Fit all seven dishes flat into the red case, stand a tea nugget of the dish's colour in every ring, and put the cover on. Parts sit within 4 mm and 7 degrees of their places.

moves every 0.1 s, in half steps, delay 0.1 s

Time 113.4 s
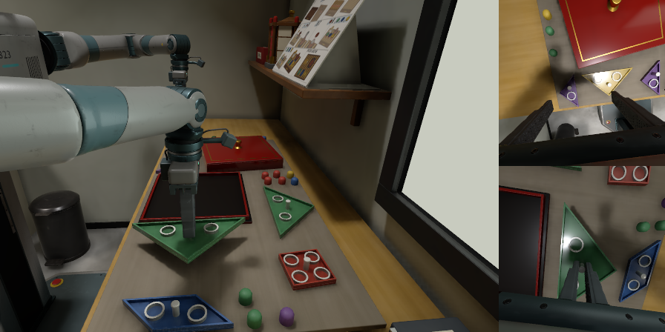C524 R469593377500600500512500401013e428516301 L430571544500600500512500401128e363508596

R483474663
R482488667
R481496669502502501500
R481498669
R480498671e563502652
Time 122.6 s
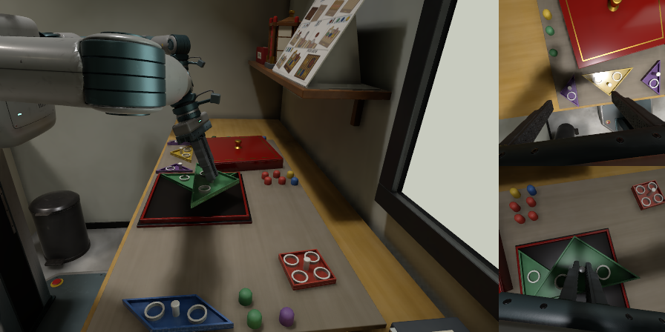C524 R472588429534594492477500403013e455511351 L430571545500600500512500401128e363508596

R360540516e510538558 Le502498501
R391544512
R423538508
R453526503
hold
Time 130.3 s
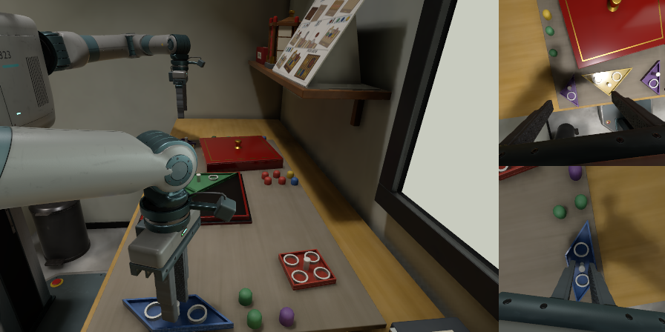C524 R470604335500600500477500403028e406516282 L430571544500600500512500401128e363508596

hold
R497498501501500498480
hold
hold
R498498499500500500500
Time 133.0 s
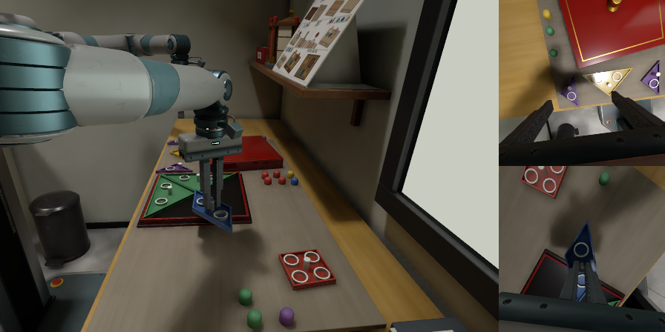C524 R479588396500600499411499454013e441510317 L430571544500600500512500401128e363508596

R523498664501566498500e564496648
R521502663501566498500
R521506661501566498500
R519522650501562498500
R516540634503556499500
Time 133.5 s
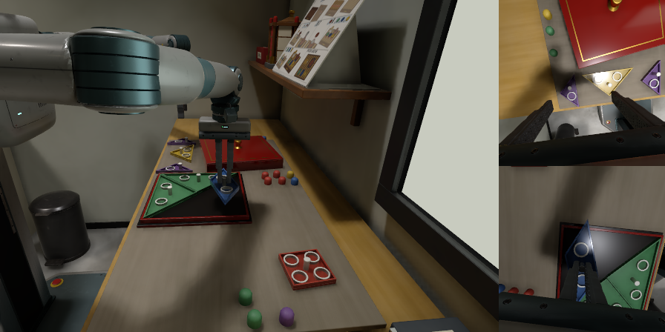C524 R484589428500600499400499497013e454510347 L430571545500600500512500401128e363508596

R512546601503542499500
R510542571501530498500
R506526538
R501514517501508498500
hold
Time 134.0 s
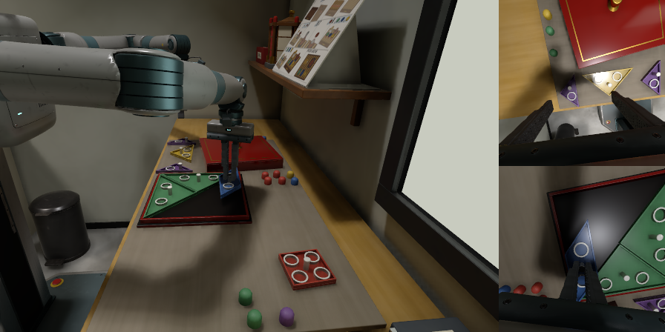C524 R486597446500600499402500522013e457515367 L430571545500600500512500401128e363508596

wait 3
R499496497
hold
R499496496
R499496496
hold
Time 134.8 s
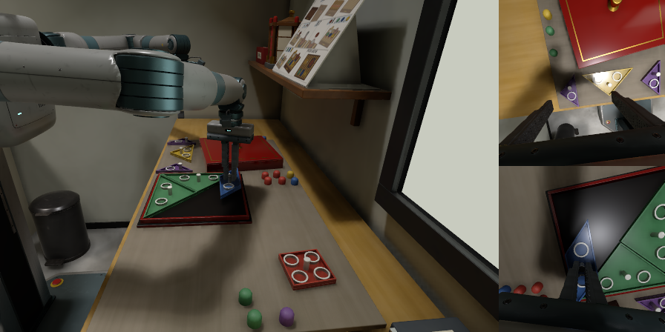C524 R486597446500600499403500522013e457516367 L430571545500600500512500401128e363508596

R499496497
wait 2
R499498497
R497502497
R497504497
R497506497
R499506497
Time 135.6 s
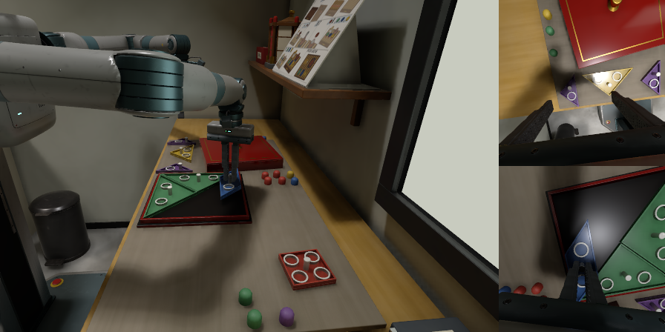C524 R486598446500600499403500522013e457516367 L430571545500600500512500401128e363508596

R499508497
R498510499
R498512499
R499512502
R501512503
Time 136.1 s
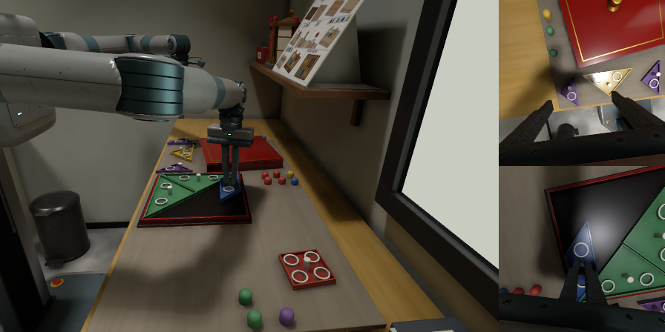C524 R486600446500600499403500522013e457517367 L430571545500600500512500401128e363508596

R501510503
R499506502
hold
R498500499
hold
hold
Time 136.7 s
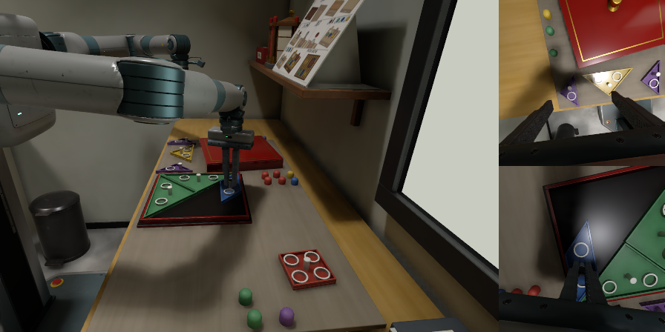C524 R487602447500600499403500522013e457519369 L430571544500600500512500401128e363508596

R498498499500502500510
R498498499500502500509
hold
R499498497500500500500
R499492496
R499480496
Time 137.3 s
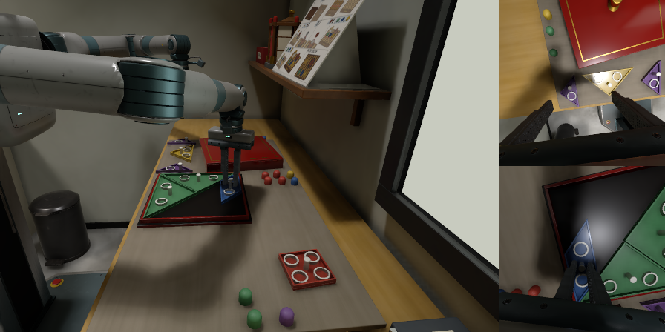C524 R487602447500600499403500523022e457519369 L430571545500600500512500401128e363508596

R500460494
R504438487
R513428467500500500506
R529436440
R543454409
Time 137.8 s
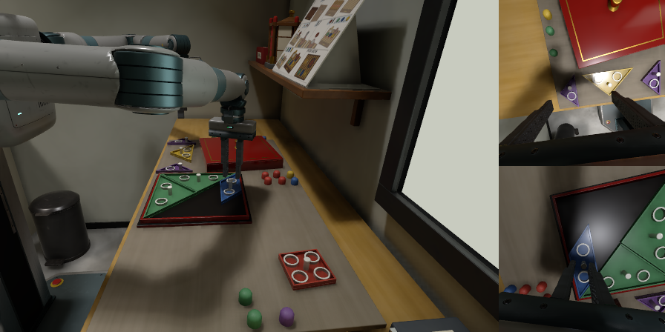C524 R488593444500600499403500523028e457514367 L430571545500600500512500401128e363508596

R560474379
R571488359
R576494350
R578498345e481500420
R578498345e478496427
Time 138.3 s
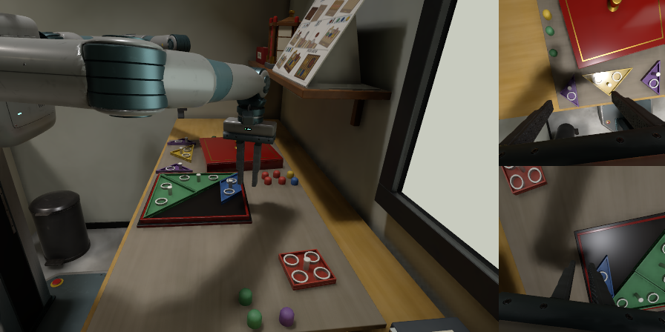C524 R501589420500600499403500523028e455512351 L430571544500600500512500401128e363508596

R578498343
R578498343
R578498345
R578498345501500498500
R574504350
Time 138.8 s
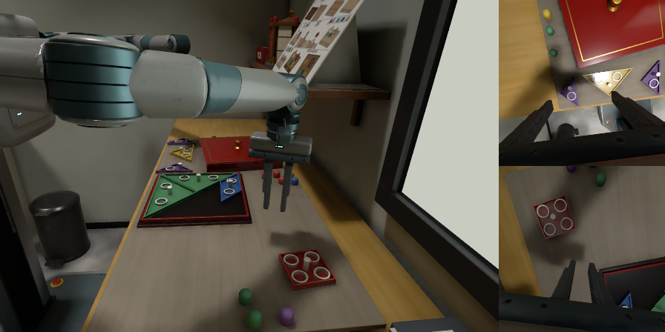C524 R518589390499600500403499523028e451511338 L430571544500600500512500401128e363508596

R568514361
R557522382
R543528411
R527524444
R515516469
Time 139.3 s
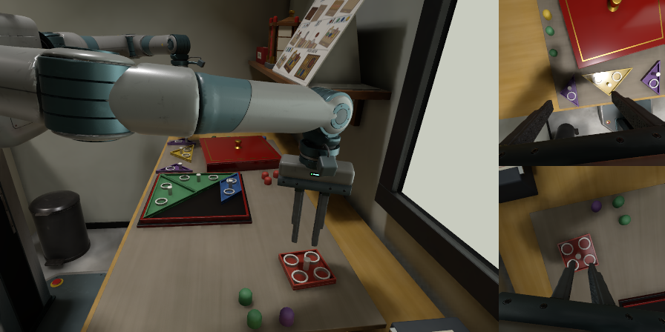C524 R530592366499600500403499523028e450515336 L430571544500600500512500401128e363508596

hold
hold
hold
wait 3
R496498501
R495500503
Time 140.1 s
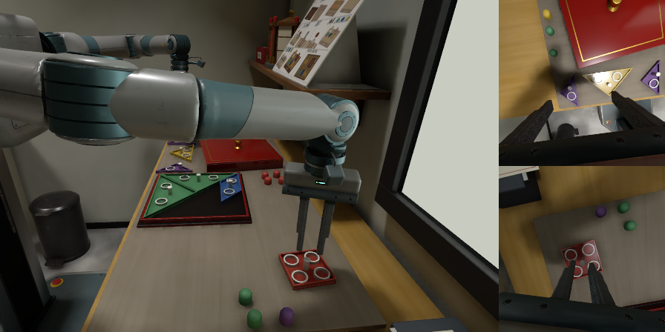C524 R532594363500600500403500523028e451516336 L430571544500600500512500401128e363508596

hold
hold
hold
R497510497
R497522497
R497536497
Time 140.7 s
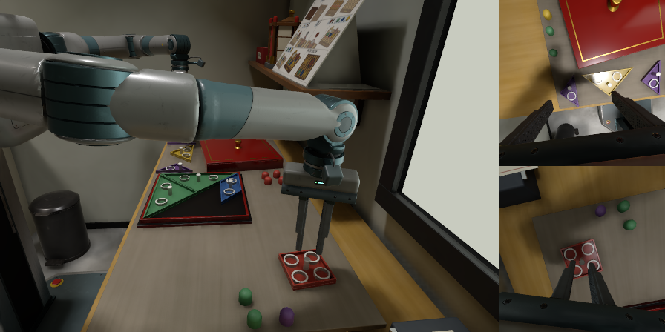C524 R531594364500600500403500523028e451516336 L430571544500600500512500401128e363508596

R497542497
R496540499
R496534499
R496524499
R498514499
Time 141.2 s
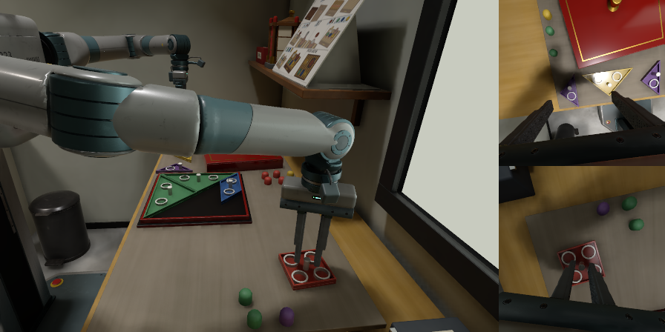C524 R531602363500600500403500523028e451521337 L430571544500600500512500401128e363508596

R498506499
hold
hold
R498498499500500500481
hold
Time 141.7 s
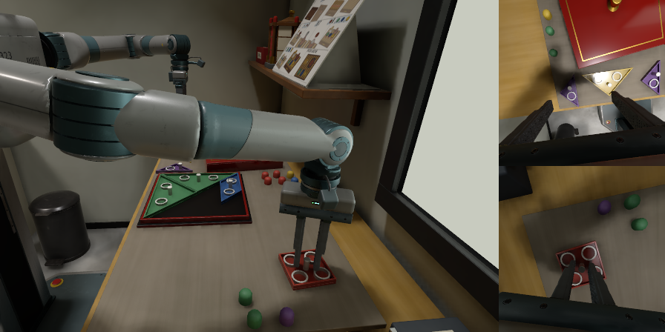C524 R531604363500600500403500523028e451522337 L430571544500600500512500401128e363508596

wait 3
R496498499500500500495
hold
hold
R493484502
R489466507500498500500
R472440520500492500500
R451424538502486501500
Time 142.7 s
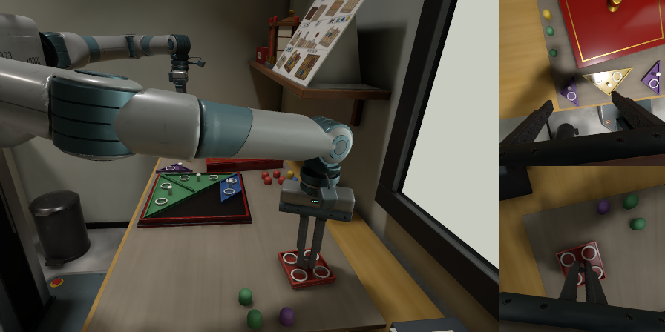C524 R531603364500600500403500523013e450521337 L430571544500600500512500401128e363508596

R424422561502478501500
R401434581502472501500
R384456594499466502500
R377476602499464502500e486478474
R371490606501462503500e494488487
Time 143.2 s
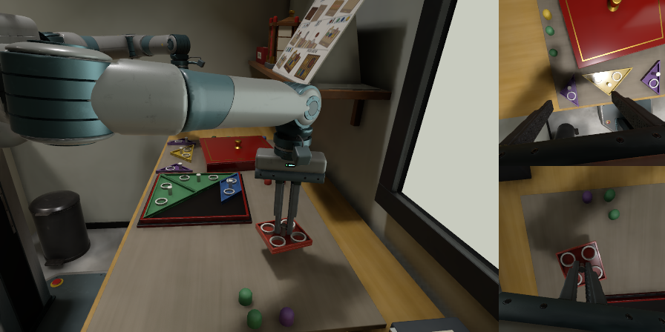C524 R517590376501600499400501508013e447513327 L430571544500600500512500401128e363508597

R371496608501462503500e500490500
R371498608501462503500
R371498608502462501500
R371502608502462501500
R371506608501462503500
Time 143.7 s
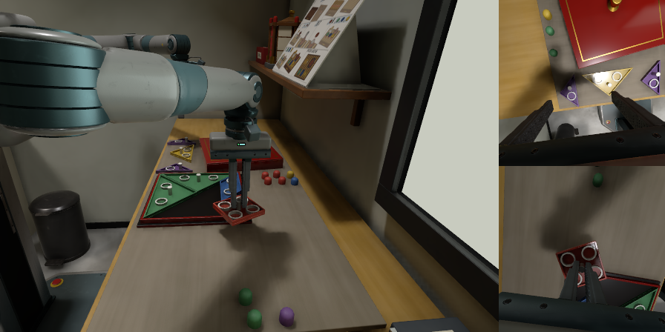C524 R492589397501600499402501483013e446510326 L430571544500600500512500401128e363508596

R379522601501464503500
R391538590499468502500
R416544569500476500500
R440540547502484501500e514524539
R466526526502490501500e509512524
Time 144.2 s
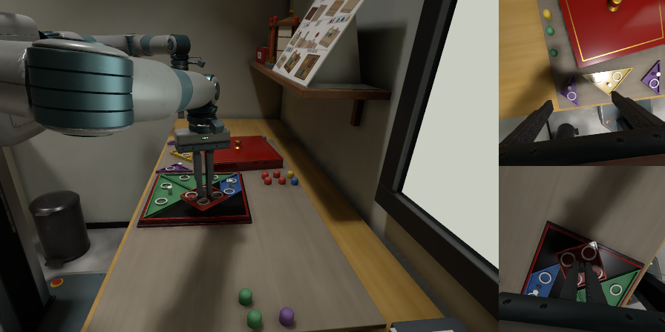C524 R470594416501600499408500460013e450513334 L430571545500600500512500401128e363508596

hold
hold
R496498499
hold
hold
hold
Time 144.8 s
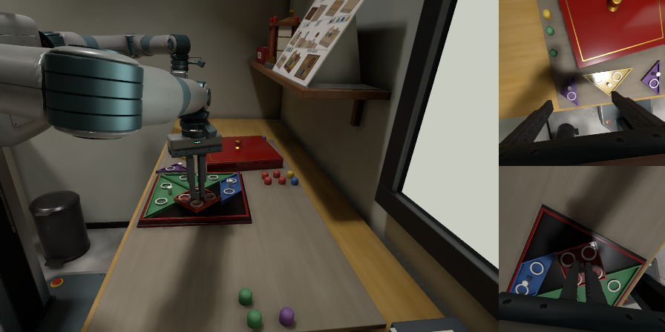C524 R466597419500600500410500456013e451515337 L430571544500600500512500401128e363508596

hold
hold
R499498496
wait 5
R499500497
R499504497500502500500
R499506497
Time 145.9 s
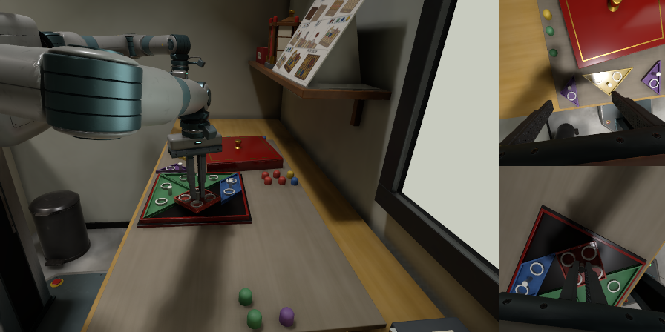C524 R466597419500600500410500456013e451515336 L430571545500600500512500401128e363508596

R498506499
R498508499
R498510499
R496512499
R496512499
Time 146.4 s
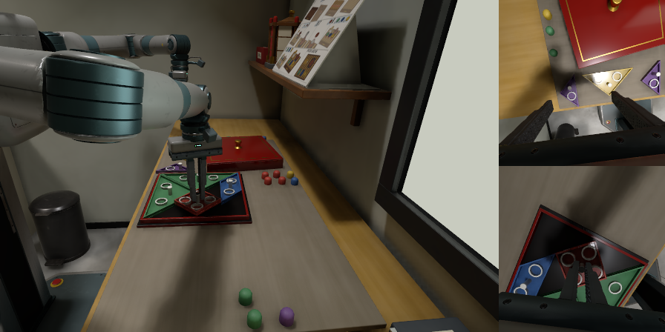C524 R466599419500600500410500457013e451516337 L430571545500600500512500401128e363508596

R496512499
R496512499
hold
hold
hold
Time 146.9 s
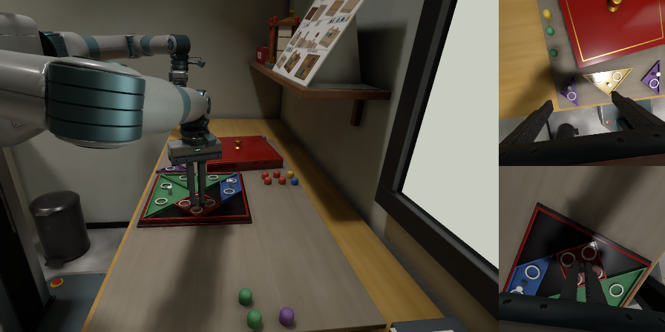C524 R465602419500600500410500457013e451518337 L430571545500600500512500401128e363508596

hold
hold
R498500499500500500510
R498500499500500500509
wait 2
R499492497 L497498495
R499476496 L498498487
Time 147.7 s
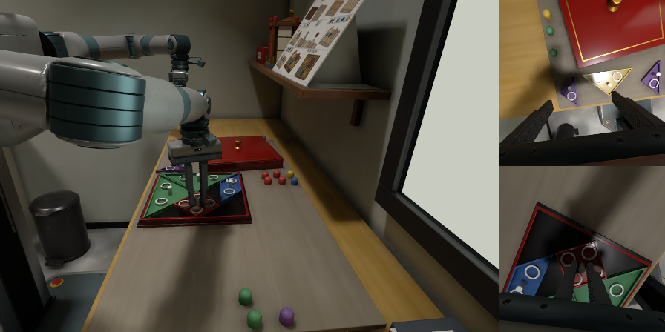C524 R465602419500600500410500457022e451518337 L430571545500600500512500401128e363508596

R498454489 L500504475500500500460
R494428468 L502518456500500500460
R490408442 L503538436500500500460
R486396404 L503560417500500500460
R481394375 L504578408500500500460
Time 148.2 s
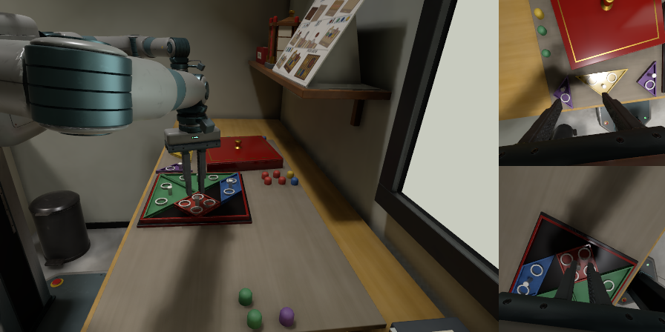C524 R465591414500600500410500457022e449513333 L431575538500600500512500401088e367508595

R478394351e420444367 L503588410500500500460e579528472
R476406340e406450365 L503586421500500500479
R475430335 L502570439
R474458333 L501550460
R474480333 L499528477
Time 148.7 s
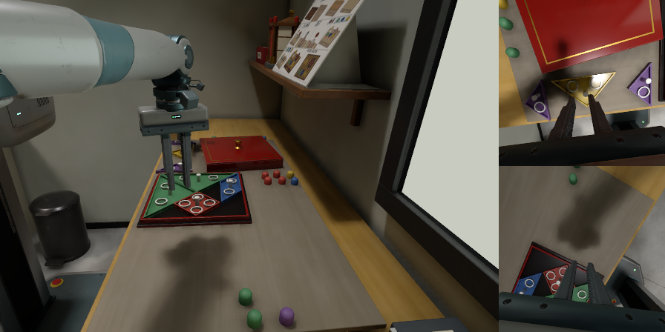C524 R461573385501600500410501457022e434502307 L432591522499600500512500401028e381514590

R474492333
R474496333e376518399
R475498337e378516412
R477498349e387516428
R480500371e403514444
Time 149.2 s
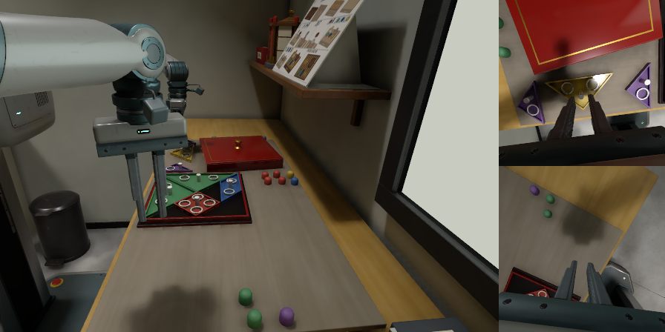C524 R457571352500600500410500457022e409505284 L432594520500600500512500401028e384515589

R486500404
R490498437
R493498466 L499498502
hold
hold
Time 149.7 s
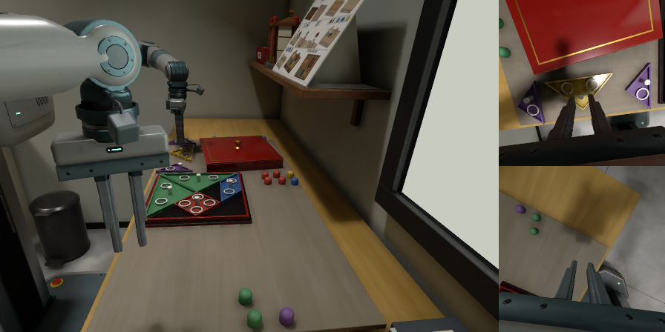C524 R455571336500600500410500457022e395507276 L432594520500600500512500401028e384515589

hold
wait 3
R499498504
L497498503
hold
R497498503
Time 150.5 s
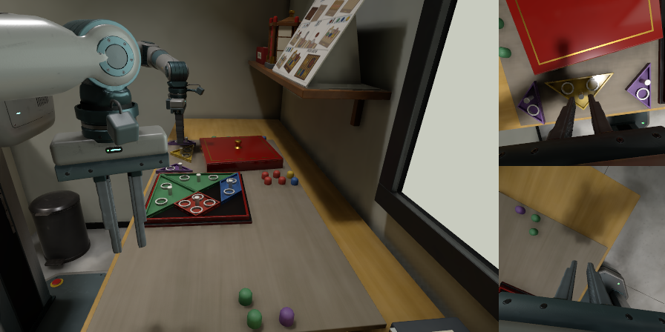C524 R455571336500600500410500457022e394507276 L432594520500600500512500401028e384515589

hold
L498500499
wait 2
L497510501501500498500
L499524502
L497538501
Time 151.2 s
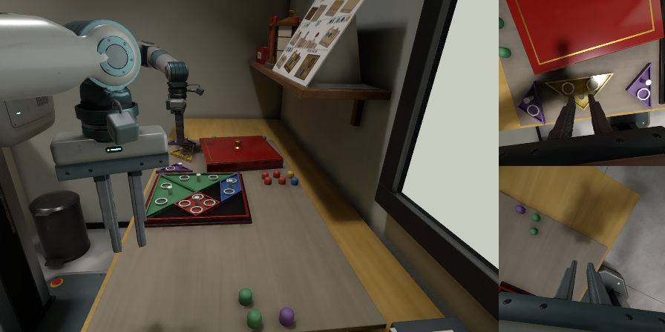C524 R455571336500600500410500457022e395507276 L432595520500600500512500401028e383516589

L497546501
L497544501
L500536500
L500524500
L500514500
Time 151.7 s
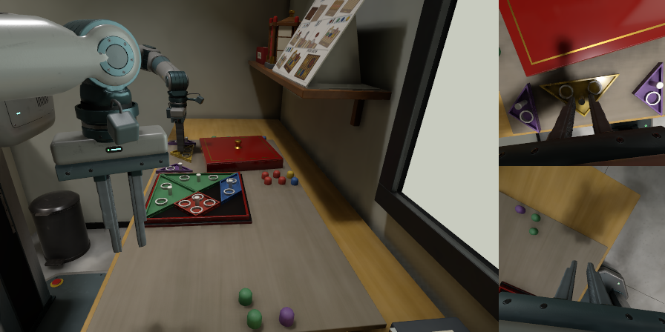C524 R455571336500600500410500457022e395507276 L432603520500600500512500401028e384519589

L497508501
hold
hold
L497498501500500500480
hold
hold
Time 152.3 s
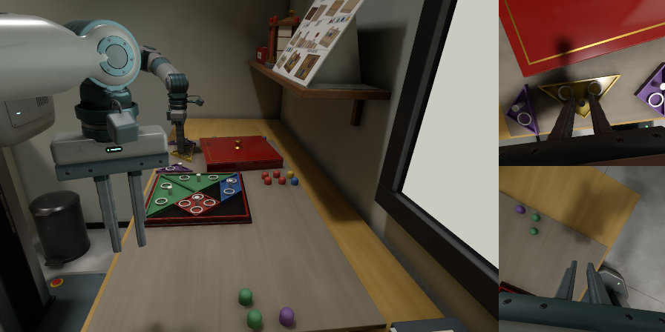C524 R455571336500600500410500457022e395507276 L432604521500600500512500401028e384521588

hold
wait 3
L498498499498500499495
hold
hold
hold
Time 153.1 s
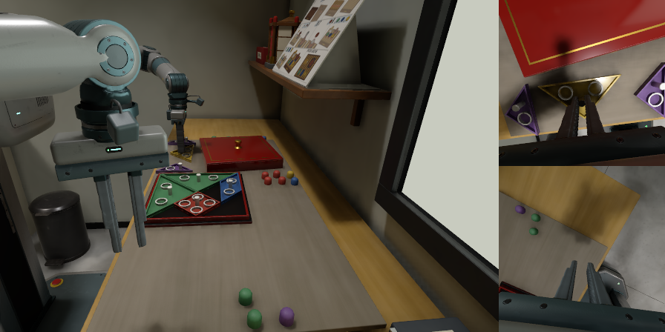C524 R455571336500600500410500457022e395507276 L432604521500600500512500401013e384520589

L501484496500498500500
L503468491500494500500
L513442473500484500500
L526424450500468500500
L542418419500450500500e586466451
L555428392500432500500e613466428
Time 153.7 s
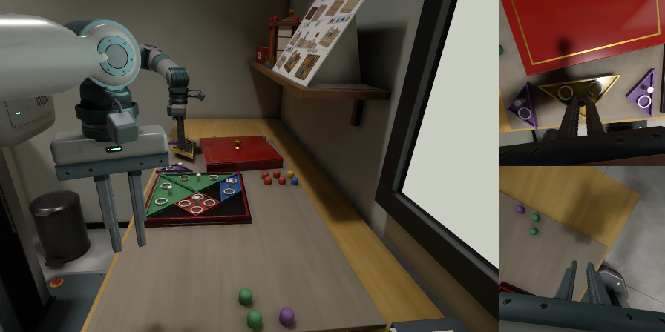C524 R455571336500600500410500457022e395507276 L434597517500600500519500402013e387518587

L566450374500422500500
L569472363501414498500
L573488360501412498500
R497496501 L573494358501410498500
L573496358499410497500
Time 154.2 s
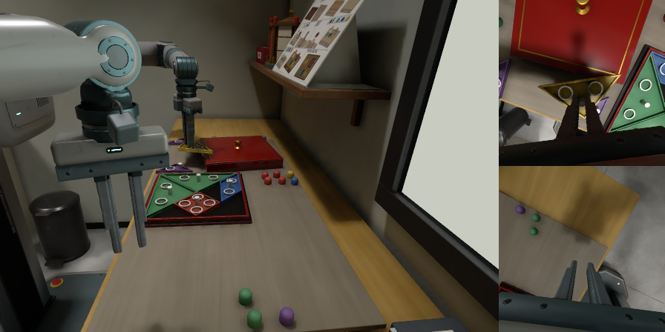C524 R455572336500600500410500457022e395507276 L447588494500600501566501424013e411514570

L571498357499410497500
L571498359499410497500e585504366
Re502496501 L573498360499410497500
L573496360499410497500e570504357
L573498360501410498500e560508354
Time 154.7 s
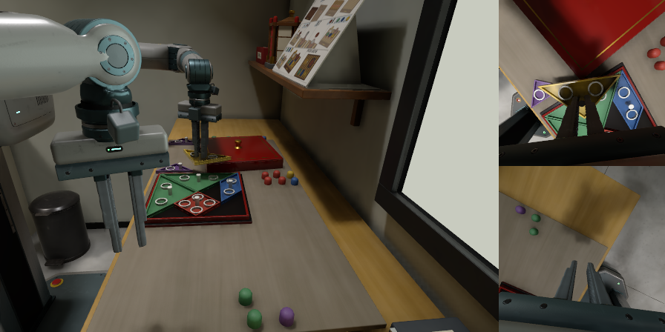C524 R455571336500600500410500457022e394506276 L462588465499600501597501476013e431515543

Re504504501 L575496361501410498500e554498347
L575498361501410498500e545500342
L575502361499410496500e535508341
L574506362499410496500e525512339
L569522371499416496500
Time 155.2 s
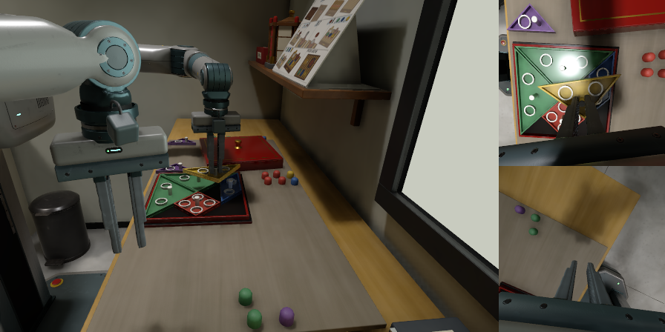C524 R455572336500600500410500457022e394507276 L477588437498600501593501537013e441516513

L560542385499426496500
L547546412499442496500
L532542441499460497500
L518528470499476497500
hold
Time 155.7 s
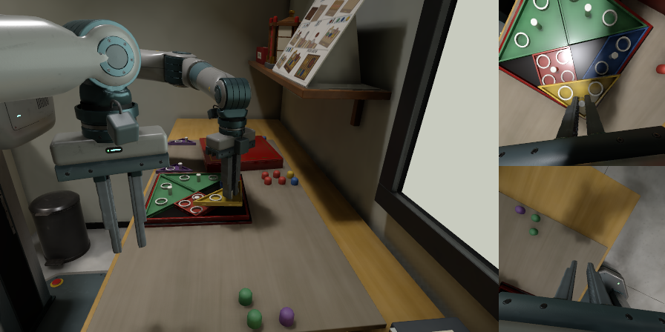C524 R455571336500600500410500457022e395507276 L489595415499600501566500576013e443521487

hold
hold
hold
hold
L500500500
L500502500
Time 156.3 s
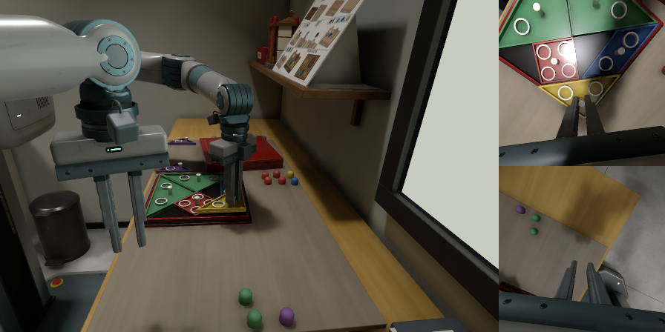C524 R455571336500600500410500457022e395507276 L490597414500600500562500579013e443522484

L500504500
L499506502
L497508501
L497508501
L497510501
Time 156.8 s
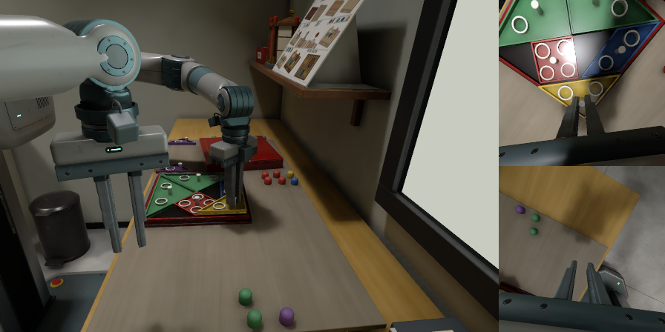C524 R455571336500600500410500457022e395507276 L491599414500600500562500579013e443523484

L497510501
L497514501
L497516501
L497496501
L497496501500500500504
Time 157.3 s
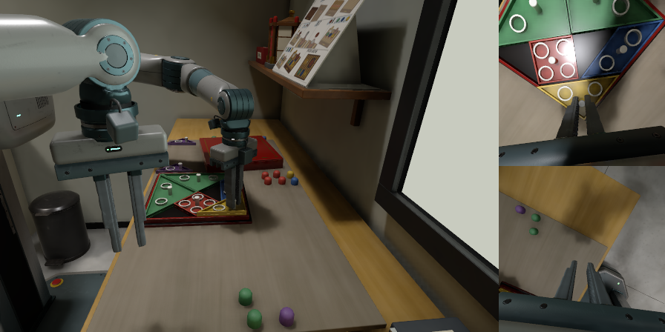C524 R455571336500600500410500457022e395507276 L491600414500600500562500579013e443524484

hold
hold
hold
hold
L497492501
L497486501
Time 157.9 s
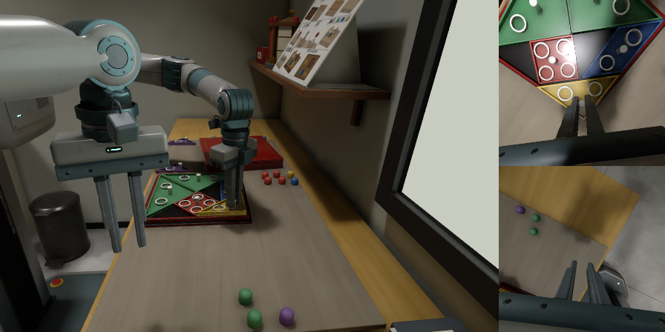C524 R455571336500600500410500457022e395508276 L491600413499600500562500579013e443524484

L497482501
L497484501
L497488503502502501500
hold
hold
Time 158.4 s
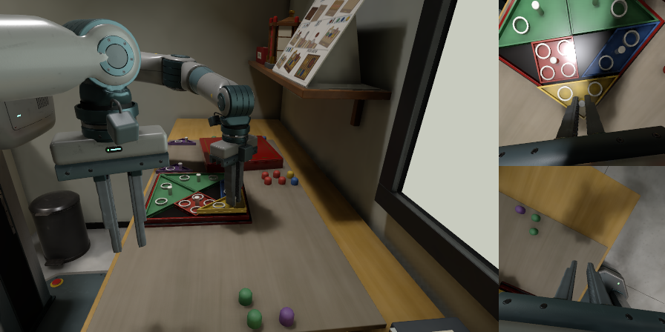C524 R455571336500600500410500457022e395507276 L491598414499600500562500578013e443523484

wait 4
L499496504
hold
hold
L499484504501500498500
L497472503
L497456503503500499500
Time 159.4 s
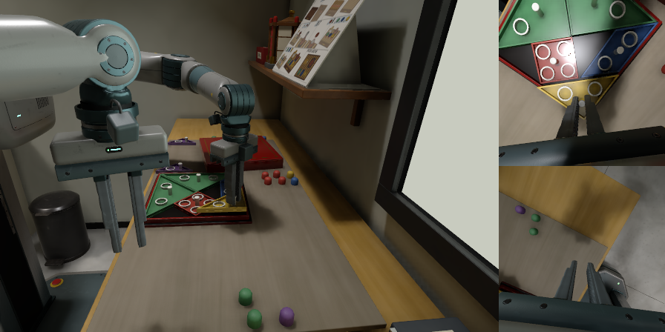C524 R455571336500600500410500457022e395507276 L491597414499600501562500578013e443522484

L497448503504500499500
L497458501506498500500
L497478503508498501500
L497508503510498501500
L499530504508498501500
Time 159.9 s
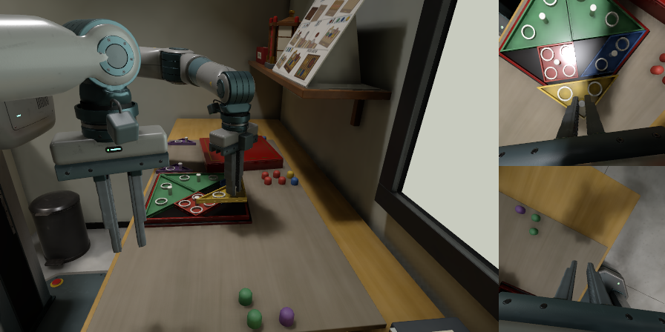C524 R455571336500600500410500457022e395507276 L491590414499600504562497579013e443518482

L497540503506500500500
L497538503504500499500
L497524503
L497512503
hold
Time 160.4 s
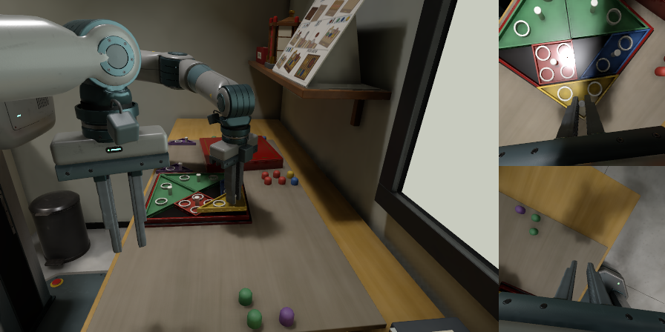C524 R455571336500600500410500457022e395507276 L491597414499600508561494579013e442521478

hold
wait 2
L497498501502500501500
L496500501
L496502499
L496504501
